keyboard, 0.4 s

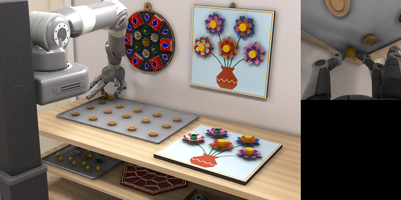R -192 685 2114, -13 91 39, -98 -5 -21, 27, tips 0 -26 176, 30 115 165, 0 25 178, -30 116 164. Base. Camera 1527, 0 32 95, 100 -1 0

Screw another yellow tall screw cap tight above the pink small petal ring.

> d20 r49 s20 e2 x15 index 0 4 -2 ring 0 -2 2
